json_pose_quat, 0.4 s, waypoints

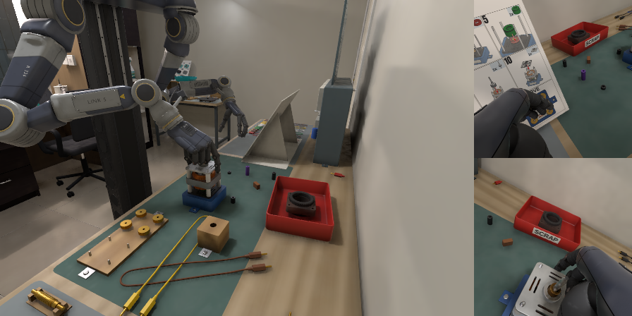R 415 -52 919, -5 22 -97, 98 22 0, 51, tips 16 3 124, 15 94 125, 6 45 63, -10 43 56, -22 42 51. L 242 306 903, 1 -42 -91, -100 -2 0, 95, tips 15 8 124, 21 -101 126, 4 -102 125, -13 -102 121, -28 -100 105. Base. Camera 855 -502 1202, -53 75 -39, 81 59 2
{"right": {"position": [0.415, -0.052, 0.919], "rotation": [0.090, -0.620, -0.776, -0.072], "gripper": 0.051, "thumb": [0.016, 0.003, 0.124], "index": [0.015, 0.094, 0.125], "middle": [0.006, 0.045, 0.063], "ring": [-0.010, 0.043, 0.056], "little": [-0.022, 0.042, 0.051]}, "left": {"position": [0.242, 0.306, 0.903], "rotation": [0.151, 0.697, -0.684, 0.157], "gripper": 0.095, "thumb": [0.015, 0.008, 0.124], "index": [0.021, -0.101, 0.126], "middle": [0.004, -0.102, 0.125], "ring": [-0.013, -0.102, 0.121], "little": [-0.028, -0.100, 0.105]}, "base": [0.000, 0.000, 0.000]}

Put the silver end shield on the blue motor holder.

{"right": {"position": [0.415, -0.052, 0.973], "gripper": 0.059, "thumb": [0.016, -0.004, 0.124], "index": [0.015, 0.097, 0.125], "middle": [0.006, 0.043, 0.069], "ring": [-0.010, 0.042, 0.059], "little": [-0.022, 0.040, 0.054]}, "left": {"little": [-0.028, -0.101, 0.104]}}
